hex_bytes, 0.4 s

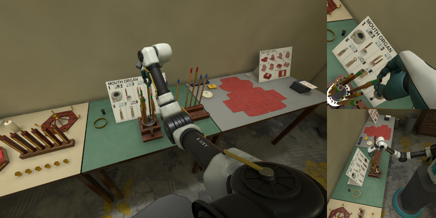R -88 415 628, 0 100 1, -64 -1 76, 0, tips 16 36 124, 17 57 125, 7 45 63, -10 43 56, -22 42 51. Base. Head -32 44. Camera 762, 0 70 72, 100 0 0

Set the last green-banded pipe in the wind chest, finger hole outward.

7F37B181E7ED7F181EFFF800800800800800800800800800800800800800800800800800800800800
